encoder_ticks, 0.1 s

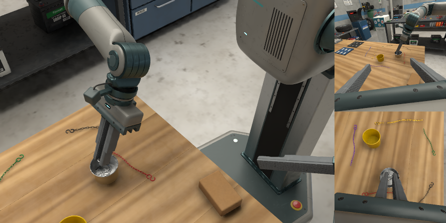R joints 93 17 -94 107 -113 83 82, 627 27 75, 40 8 -91, 18 -98 0, 13. L joints 7 58 33 127 -71 79 -18, 478 357 254, 53 -75 -41, -81 -58 1, 128. Torso joints 650. Camera 746 523 761, -35 -58 -74, -85 52 0
3102,2238,982,3269,766,2987,2985,13,2132,2703,2420,3487,1243,2942,1839,128,650

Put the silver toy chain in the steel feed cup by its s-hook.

3102,2238,982,3270,766,2987,2986,10,2132,2703,2421,3487,1243,2942,1839,128,650
